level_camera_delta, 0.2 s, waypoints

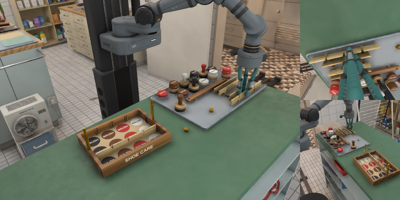R 399 565 945, 0 100 1, -32 1 -95, 21. Base. Camera 602, -3 53 85, 100 5 0

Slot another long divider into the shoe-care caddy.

R500501499500500500487
